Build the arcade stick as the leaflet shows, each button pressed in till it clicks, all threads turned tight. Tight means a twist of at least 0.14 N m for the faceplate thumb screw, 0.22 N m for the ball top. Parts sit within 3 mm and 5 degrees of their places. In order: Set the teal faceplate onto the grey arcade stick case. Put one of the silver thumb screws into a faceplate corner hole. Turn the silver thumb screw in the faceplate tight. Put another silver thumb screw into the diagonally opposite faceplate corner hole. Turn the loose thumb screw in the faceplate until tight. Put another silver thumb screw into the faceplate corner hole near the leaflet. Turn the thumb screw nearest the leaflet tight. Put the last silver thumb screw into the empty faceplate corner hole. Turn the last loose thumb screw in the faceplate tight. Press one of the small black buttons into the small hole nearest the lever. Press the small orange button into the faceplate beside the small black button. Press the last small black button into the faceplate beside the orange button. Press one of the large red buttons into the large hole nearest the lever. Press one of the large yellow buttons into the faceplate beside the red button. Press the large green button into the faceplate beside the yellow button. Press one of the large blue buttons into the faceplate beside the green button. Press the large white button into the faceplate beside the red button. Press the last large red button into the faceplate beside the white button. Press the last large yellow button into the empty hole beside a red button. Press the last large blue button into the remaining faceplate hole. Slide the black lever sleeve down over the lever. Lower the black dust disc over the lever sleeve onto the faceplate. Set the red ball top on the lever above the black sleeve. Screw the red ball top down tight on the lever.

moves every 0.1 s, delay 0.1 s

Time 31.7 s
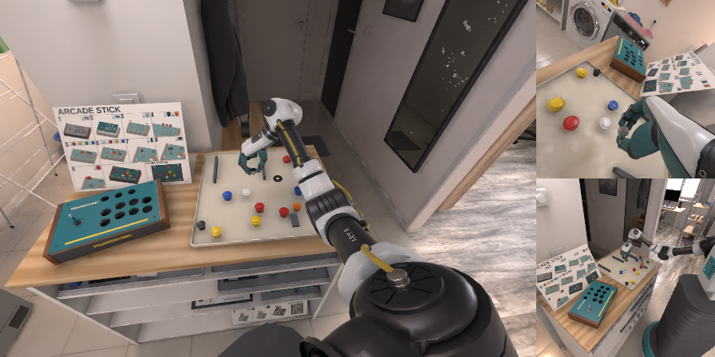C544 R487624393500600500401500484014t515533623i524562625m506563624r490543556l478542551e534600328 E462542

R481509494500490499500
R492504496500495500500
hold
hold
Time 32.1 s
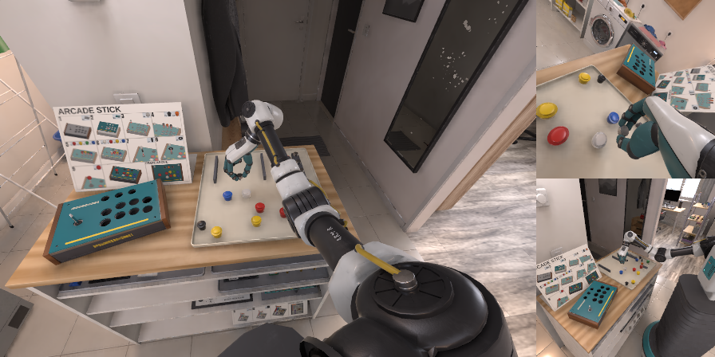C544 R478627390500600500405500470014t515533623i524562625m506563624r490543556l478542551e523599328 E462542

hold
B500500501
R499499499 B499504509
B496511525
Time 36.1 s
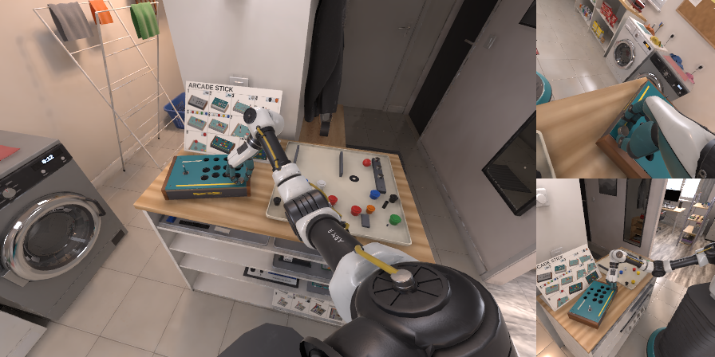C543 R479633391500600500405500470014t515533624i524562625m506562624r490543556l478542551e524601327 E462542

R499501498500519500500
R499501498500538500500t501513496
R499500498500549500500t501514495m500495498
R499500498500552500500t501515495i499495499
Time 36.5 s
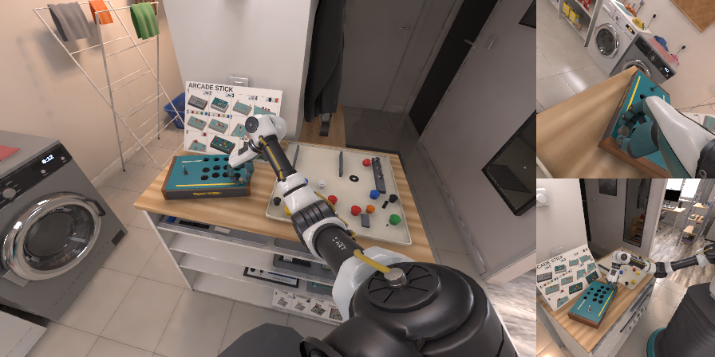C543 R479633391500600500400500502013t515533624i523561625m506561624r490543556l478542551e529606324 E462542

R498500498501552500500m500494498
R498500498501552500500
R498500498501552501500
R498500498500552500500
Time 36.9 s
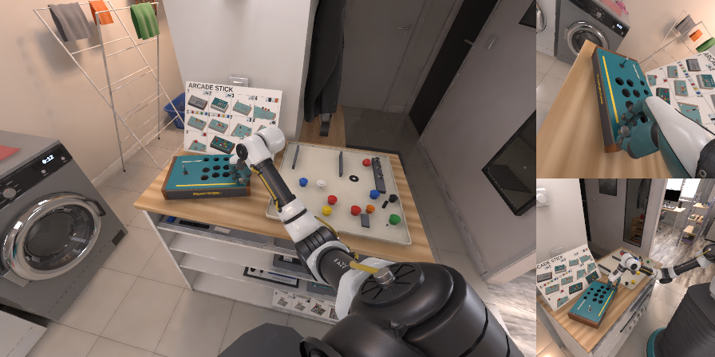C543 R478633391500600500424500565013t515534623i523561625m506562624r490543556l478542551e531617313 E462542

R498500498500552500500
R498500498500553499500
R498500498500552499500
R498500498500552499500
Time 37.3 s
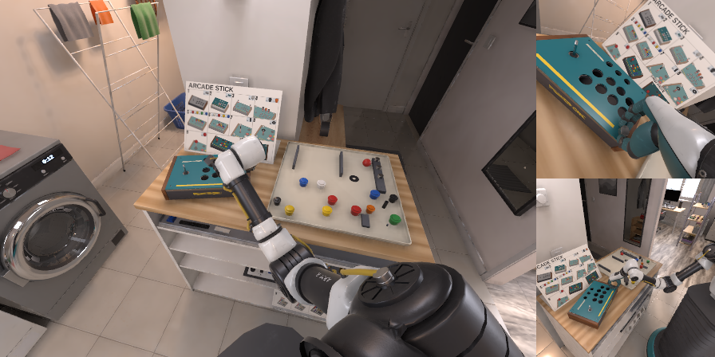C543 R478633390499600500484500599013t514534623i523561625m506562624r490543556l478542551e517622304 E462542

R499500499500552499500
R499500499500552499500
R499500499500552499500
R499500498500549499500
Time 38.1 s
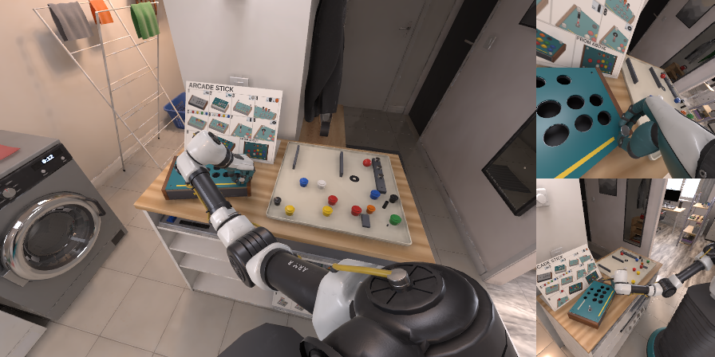C543 R478633390500600500579500561013t514534623i524562625m506563625r490543556l478542551e494610307 E462542

R500500498
R500499498500499500500t501507498i499497499m500496498
R500498498500497500500t499500500i500499500m499500500
R500497498500486500500t499498500i500502500m500502500
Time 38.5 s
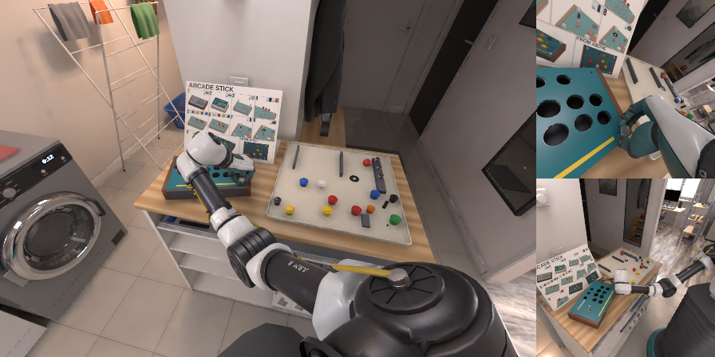C543 R478633390500600500579500562013t516534623i524563625m506563624r490543556l478542551e494610307 E462542

R500497498500467500500t499496500i500504500m500504500
R500498498500452500500t499496500
R501498498500446500500t500497500
R501497499500445501500t500497500i500501500r500499501l500499501
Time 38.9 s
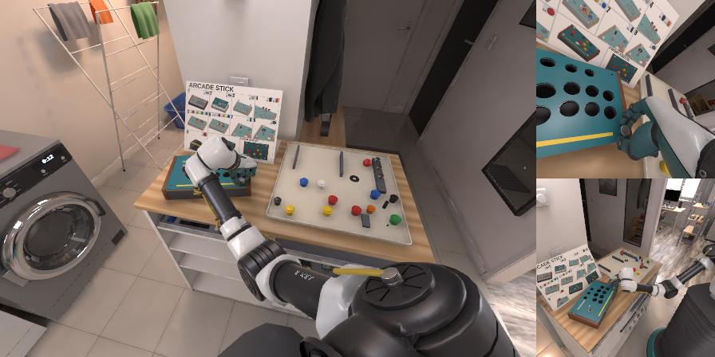C543 R478633390500600500542500591021t515530624i524566625m506567625r490543556l478542551e500616303 E462542

R501497500500445501500t500497500i500501500r500497503l501498503
R501498500501445501500t500497501m500500501r500498506l501498505
R501498499501445500500r500499504
R501498499500445500500r500500503
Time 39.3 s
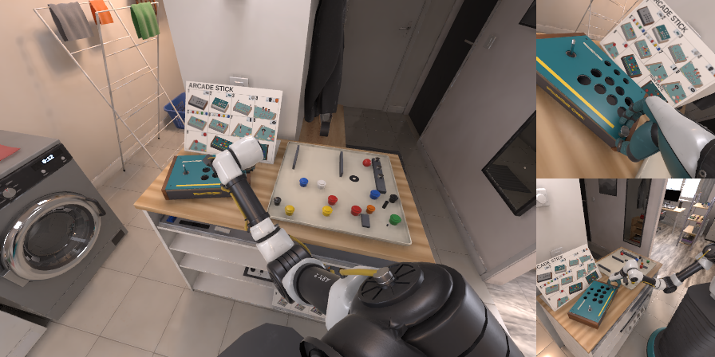C543 R478633390500600500470500595025t514527624i524567625m506567625r490540560l479539555e516622304 E462542

R500497499499445501500r500500502l500500502
R500497500499445501500t501499500
R500497500499445501500m500501500r500500502l500500502
R501498500500445501500t500506500i500495500m500495500r500500503l500500503
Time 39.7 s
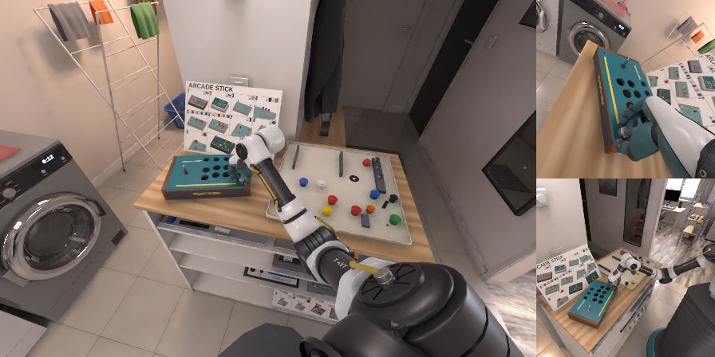C543 R478633390501600500413501549026t515526624i524568625m506567626r491540563l479539557e531617313 E462542

R501498500499445501500t500505500
R500497499499457501500t500505500i500495500m500494500
Rt500505500i500495500m500495500
R500497498500507500500t500505499i500498500m500498499l500500499
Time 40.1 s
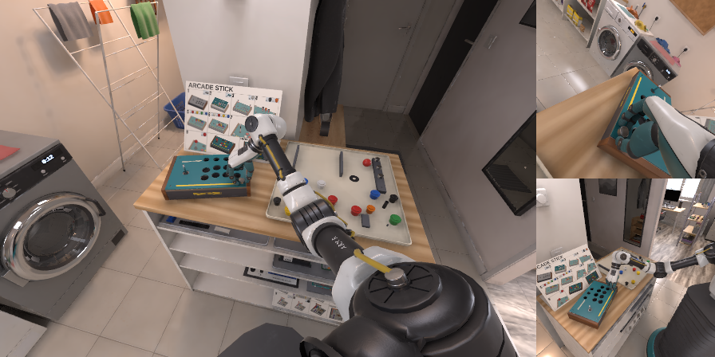C544 R478633390500600500401500487017t515530625i524563625m506562626r491540566l479539560e528605324 E462542

R501497498500533500500t501512496i499496498m500496497r500500498l500500497
R500498498500549500500t501517494i499494497m500494496r500500497l501500497
R499498497501555500500t502515495
R498497498501555500500t503515495i499492498m500491497r500500497l501501498
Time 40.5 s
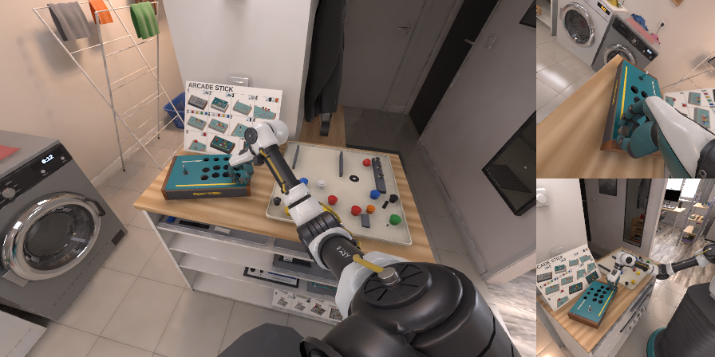C544 R479633390500600499405501531013t514533624i524561625m506562625r491540563l479539557e532611319 E462542

R498497498501555500500r499500497l501500498
R498497498501556500500l500500498
R498497498501556500500r500500497l500500498
R498497498500555500500
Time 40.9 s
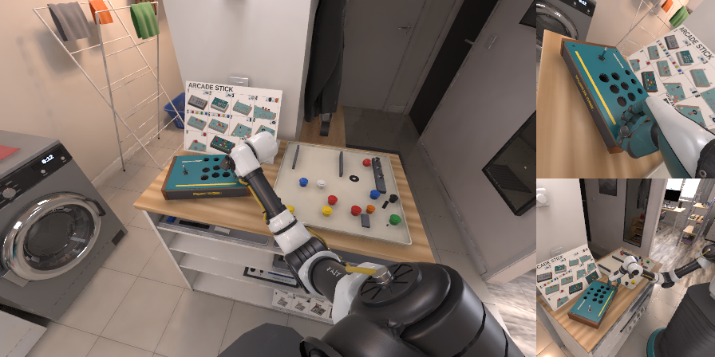C544 R478633390500600500451500587013t514533624i524560625m507562625r490540561l479540555e525621308 E462542

R498497498500556499500r500501497l500501498
R498497498500556499500
R498497498500556499500
R498497498500555499500t504515495m499491496r500501498l500501498
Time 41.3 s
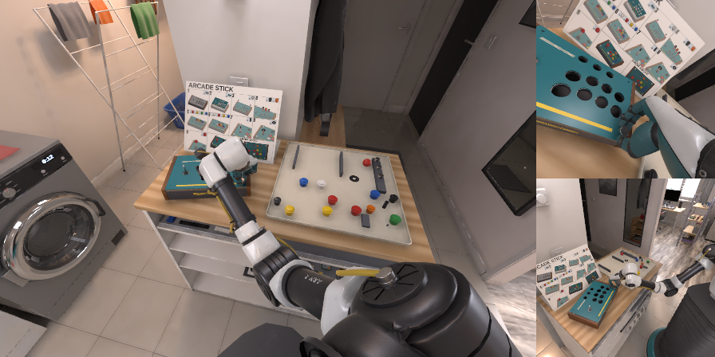C543 R478633390499600500523500597013t515533624i524561625m507562625r490541558l478541553e508621302 E462542

R498497498500555499500
R498497498500544499500t502508498i499496499m500495498r500501500l500500499
R498496498500522499500t499500500i500499500m501500500r500499501l500499501
R499497498500494499500t499498500i500502500m501502500
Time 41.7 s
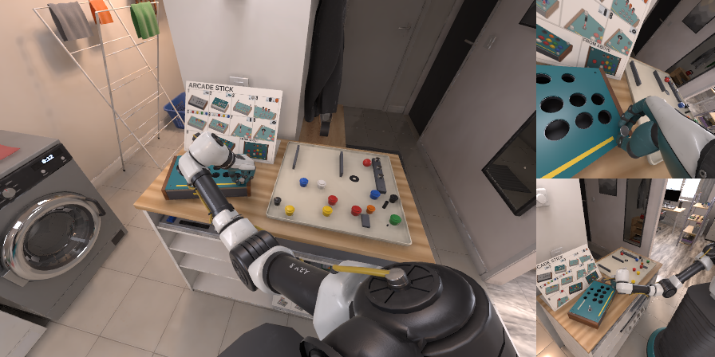C544 R478633390499600500577500564013t515533624i524561625m506562625r490542557l478541551e496611306 E462542

R499497498499468500500t500496500i500504500m500504500
R500498498499451500500t500494500i500506500m500505500r500500502l501500502
R500498498500445500500i499506499m499505499r500500502l500500503
R501498498501445500500i499503500m499503500r500500504l500499503
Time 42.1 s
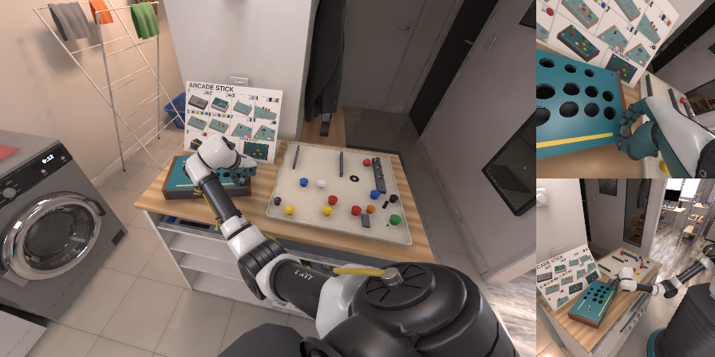C543 R478633390500600499542501591023t515528624i525566626m507567625r490541558l478540553e500616303 E462542

R501498499501445500500m499500500r500499504l501498503
R501498499500445500500l501498503
R500498499500445500500m500499500
R500498499500445501500r500500502l500500502
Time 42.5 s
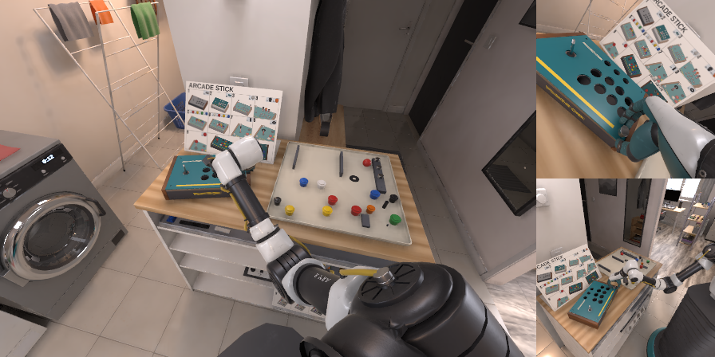C543 R478633390501600500470500595027t515526624i524568625m506568625r490540563l479538557e515622303 E462542

R501499499499445501500r500500502
R501498499499445501500
R501498500499445501500r500500502l500501501
R500498500499445501500t500504500i500495500m500495500
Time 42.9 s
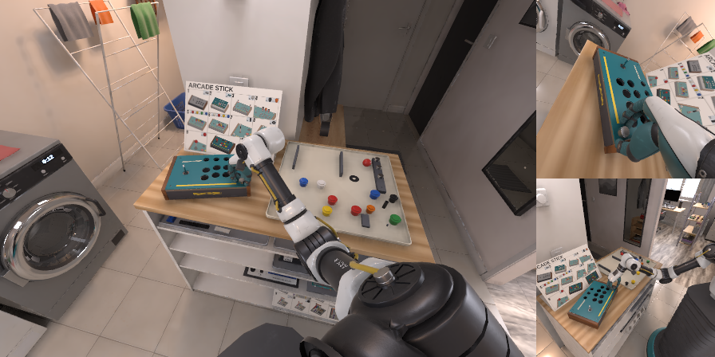C543 R478633390501600500413500549027t515526624i524568625m506568625r490540565l479538558e531617313 E462542

R500498500499445500500
R500497499499457501500t500504500i500494500m500495500
Rt500504500i500495500m500495500
R501498498500507500500t500501500i500499500m500499500
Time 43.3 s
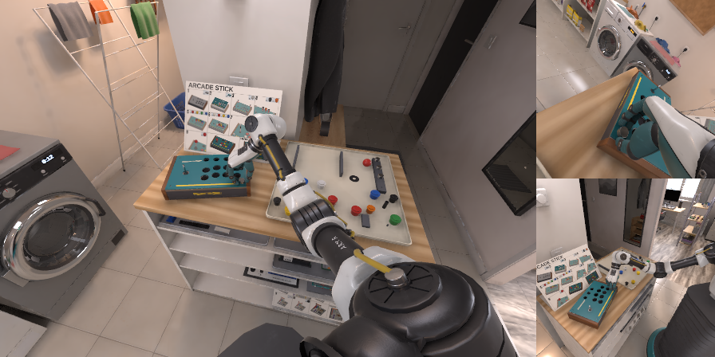C544 R478633390500600500401500487018t515529624i524562626m506563625r490540566l478539559e528606324 E462542

R501498498500533500500t501506499i500498499m500498499r500501499l500500499
R500498497500549500500t501512496i499495498m500496497r500500497l501500497
R500498497501554500500t502515495i499493497m500493497
R499498498501555500500m500492497r500500497
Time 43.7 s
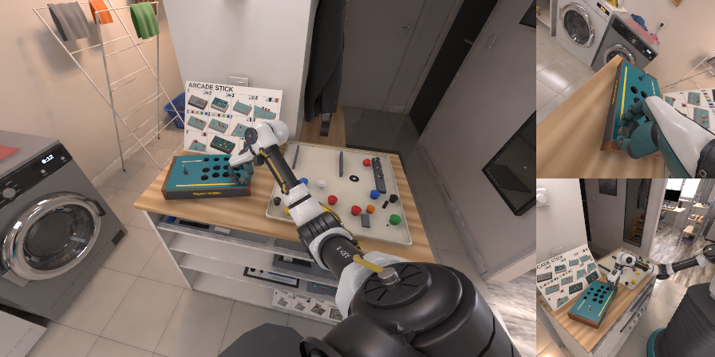C544 R478633390500600499405500531014t514533624i524561625m506562625r491540564l479539557e532611319 E462542

R498497498501556500500t502513496i499492497m500490496r500500497l501500498
R498497498500555500500l500500498
R498497498500555499500r500500497l500500498
R499497498500555499500t503514496r499500497l500500498
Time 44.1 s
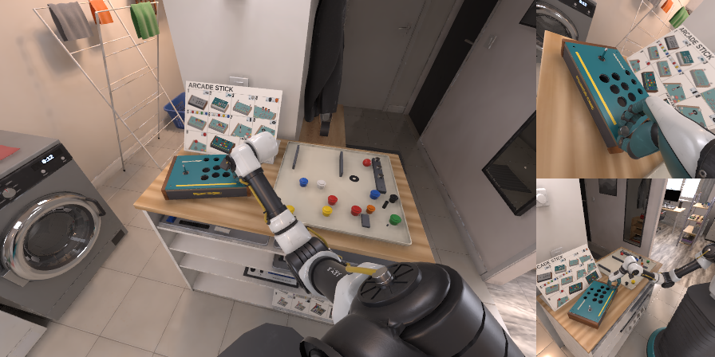C544 R478633390499600500451500587013t514533623i524560625m507562625r491540561l479539555e526621308 E462542

R499497498500556499500
R498497498500555499500i498493498r500501498l500501498
R498497498500555499500
R498497498500555499500
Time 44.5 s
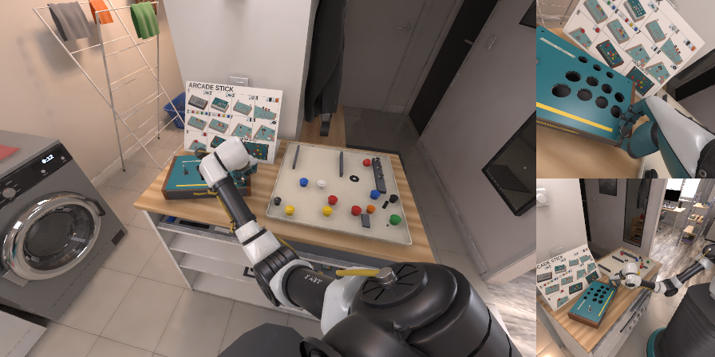C543 R478633390499600500523501597013t515533624i524560625m507562625r490540558l479540553e508621302 E462542

R498497498500556499500i498492498m499490496r499501499l500501499
R498497498500544498500t501507498i499496499m499495498r500500499
R499497498500524498500t499500500i500500499m501500500r500499500l500500501
R499497497499508499500t500498500i500502500m501502500r500499501l500499501
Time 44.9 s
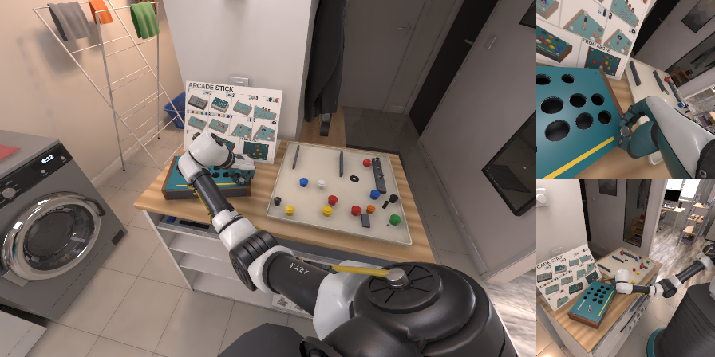C544 R478633390500600501577500563013t515533624i524561625m506562625r490541557l478541552e496611306 E462542

Rt500496500i500504500m501504500r500500501
Rt500496500i500504500m500504500
hold
hold
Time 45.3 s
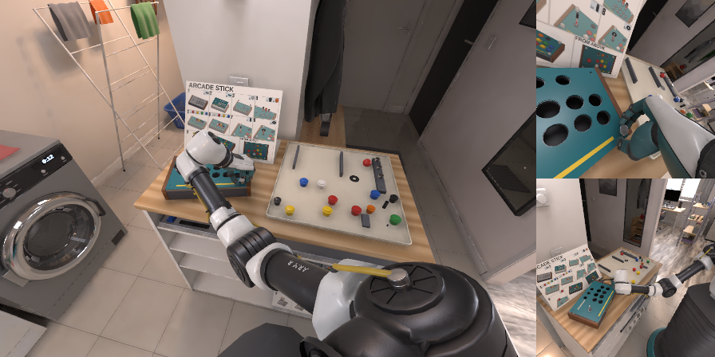C543 R478633390500600500579500561022t514529624i524566625m507567625r490540558l478540553e494610307 E462542

hold
R500500499
R500503499t501499500r500500501l501500501
R500504499t501498500i500501500r500500504l501499502
Rm499500500l501498503
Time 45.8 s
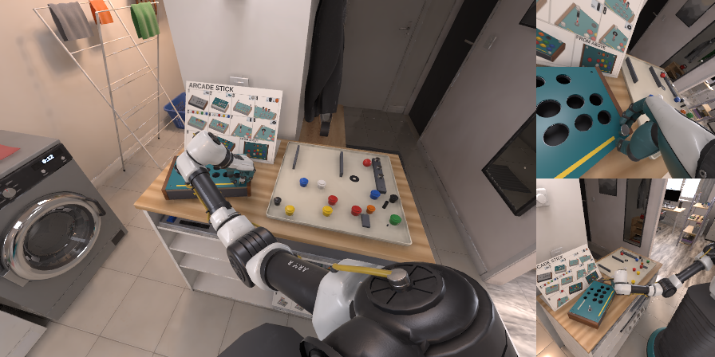C543 R478634390500600500579500561024t514528624i524566625m507567625r490540559l479540553e494610307 E462542

Rr500500504
Rt501498501m499501500l500500502
hold
hold
R500499498500498500500t501497501l500501501
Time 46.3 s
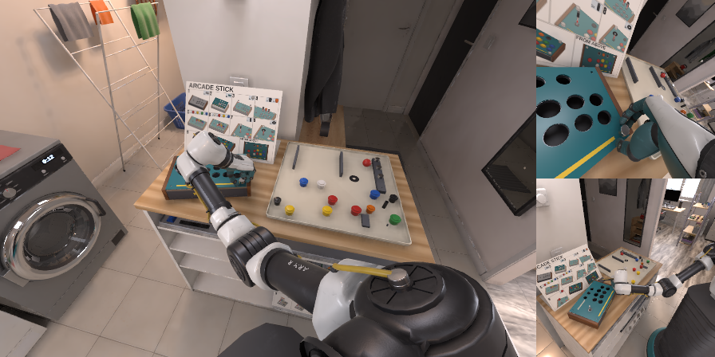C543 R478634391500600500579500561024t514528624i524567625m506568625r491540563l479539556e494610308 E462542

R500496498500493500500t502497501l500500501
R500496498500476500500
R501496498500459500500r500500501
R502497498501448500500t499500499r500500502l500500501
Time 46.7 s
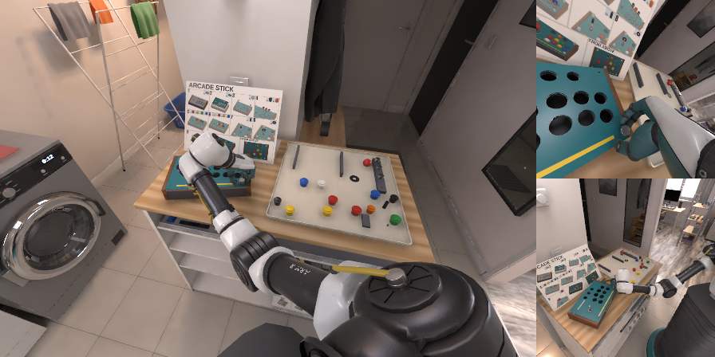C544 R478633390500600499566501576027t516525625i524567625m506568625r491540563l479539557e496612305 E462542

R501497498501445500500l500500502
R501498498501445500500
R500498499500445500500
R500498499500445500500i500501500r500500501
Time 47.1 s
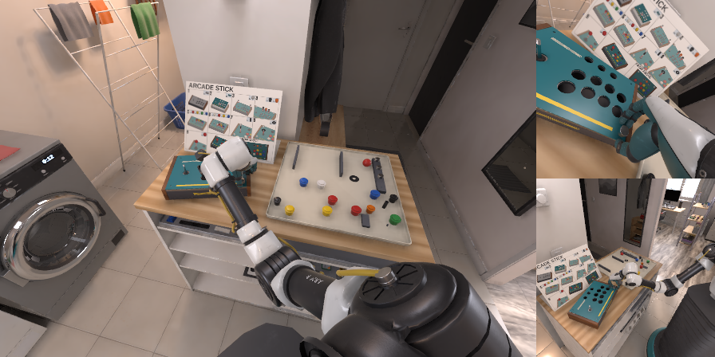C543 R478633390500600500497500600027t515525624i524567625m506568625r491540565l478539559e509621302 E462542

R500498499500445501500
R500498499500444501500
R501498499499444501500
R501498499499445501500
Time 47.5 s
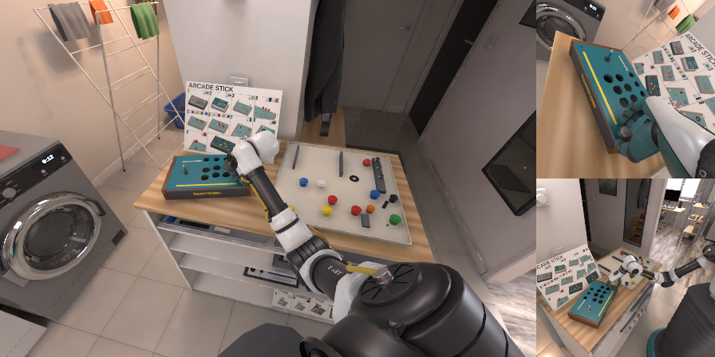C543 R478633390501600501430500571027t515525624i524568625m506568625r491540566l478539559e526620309 E462542

R501498500499445501500t500504500i500496500m500496500
R500497500499445501500t500509500i500491500
R499497500499449501500i500496500m500496500
R499496499500467501500t500503500i500496500m500495500
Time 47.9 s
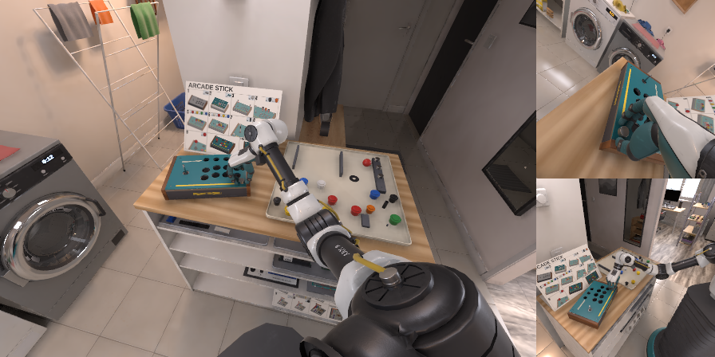C543 R478633390501600500400501505018t515530624i524563625m506565625r491540566l478539559e531610320 E462542

R499497498500492501500t500497500i500498500
R500498498500521500500t500502499i499500500m501500500
R501498498500542500500t500510498i499497499m500499499r499500498l501500499
R501498497500552500500t501517495i499495498m500496497r500500497l501500497
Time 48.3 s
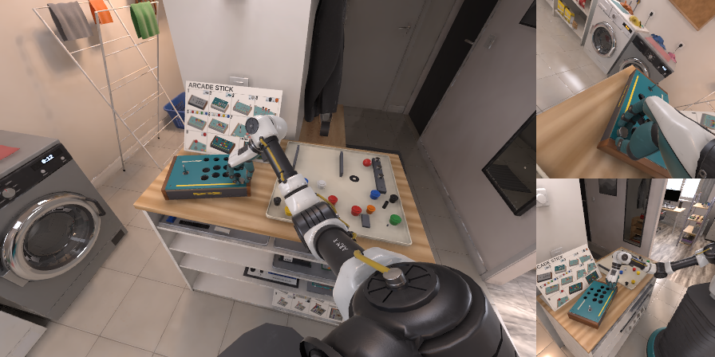C544 R478633390500600500400500504017t515530624i524561625m506562625r491540566l478539559e530607323 E462542

R499498497500555500500t502516495i499492497m499493497
R498498498500555500500i498491497m499491496r500500497
R498498498500555500500r500500497l501501497
R498498498501555500500m500492497
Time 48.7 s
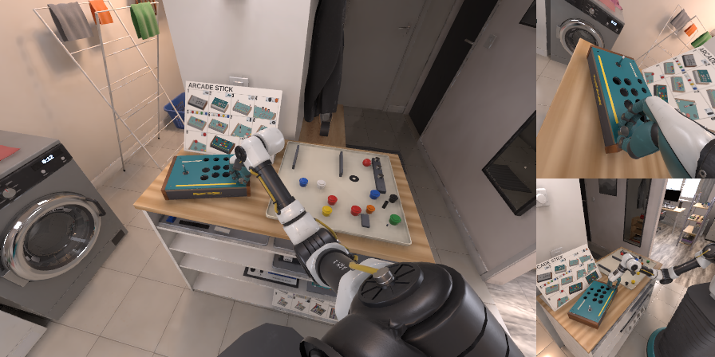C543 R478633390500600499429500570013t514533623i524560625m506562625r490540562l479539556e530618312 E462542

R499498498501555499500t503514496r500500497
R499498498500555499500r500500497l500500498
R498498498499555499500
R498498498500556499500
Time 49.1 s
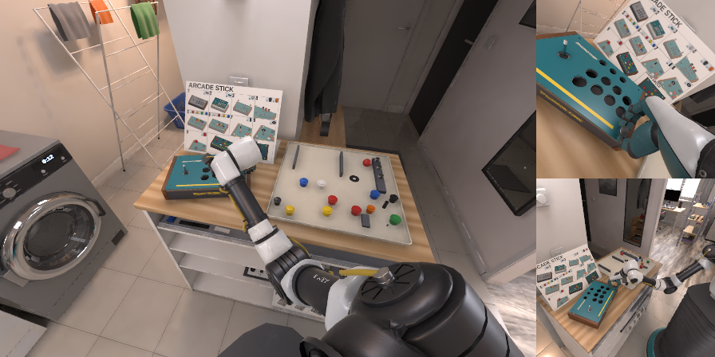C543 R478633390498600500495500600013t514533624i523561625m506562625r491540559l479540553e515622303 E462542

R498498498500555498500r499501498l500501498
R498498498500555498500
R499497498499552499500t502510497i499493498m500494498r500501499l500500499
R499497498499533499500t501504499i500498499m500498499r500500501l500499501
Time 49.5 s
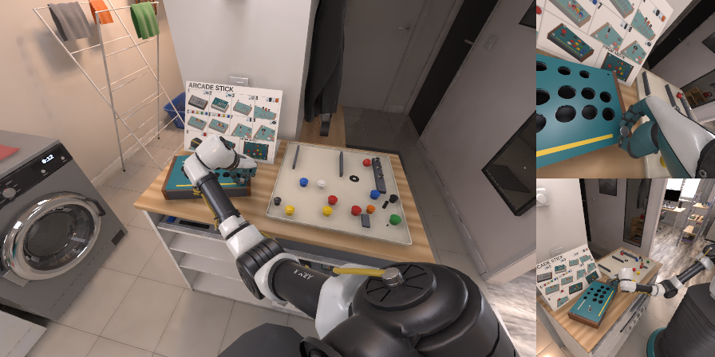C543 R478633390499600501564500577013t514534624i523561625m506562625r490541557l479541551e499615303 E462542

R499497498499508499500t500499500i500501500m500501500r501499501
R499498497500480500500t500497500i500503500m500503500
R500498497500459500500t500495500i499504500m500504500
R501498498500447500500
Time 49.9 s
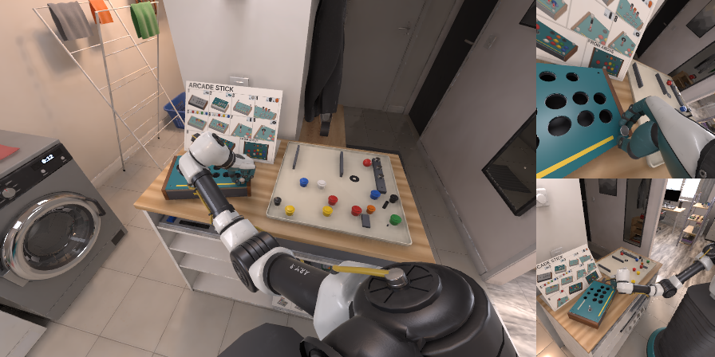C544 R478633390499600500566500575017t514532624i524564625m506565625r491540558l478540552e496612305 E462542

R501498499500444500500
R501498499500445500500i500501500
R501499499500445500500t501498500r499500503l500500503
R500498499500445500500i501501500r499500504
